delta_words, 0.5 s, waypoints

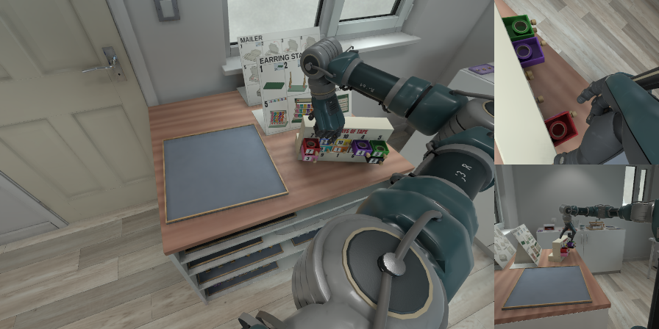R 224 420 524, -6 90 43, 54 39 -74, 53, tips 15 0 125, 15 93 126, 7 44 74, -10 40 66, -22 39 60. Base. Head -50 48. Camera 1421, 0 74 67, 100 0 0

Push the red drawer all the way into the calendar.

R left 8 down 9 away 8 tipaway 3 cw 19 tipleft 8 close 1t500500500i500500500m500500500r500500500l500500500 B500500500
